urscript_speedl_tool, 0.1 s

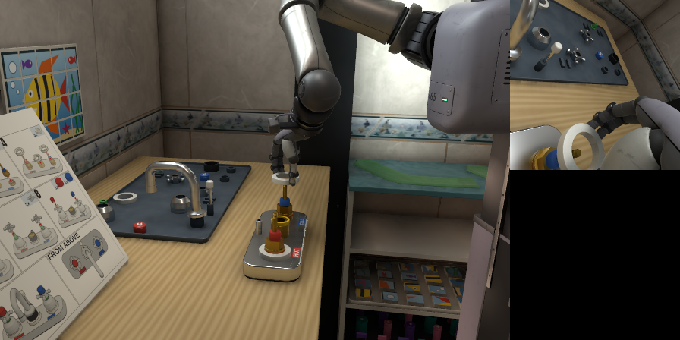R 62 280 885, 1 100 0, -38 0 93, 47, tips 13 9 104, 20 69 105, 5 69 105, -8 36 47. Base. Camera 396, 0 29 96, 100 -1 0

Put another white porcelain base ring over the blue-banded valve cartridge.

speedl(in_tool([0.005, 0.000, 0.099, 0.00, 0.00, 0.00]), a=5)
rq_move(153)
set_thumb([0.000, 0.000, 0.000])
set_index([0.000, 0.000, 0.000])
set_middle([0.000, 0.000, 0.000])
set_ring([0.000, 0.000, 0.000])
set_base([0.000, 0.000, 0.00])
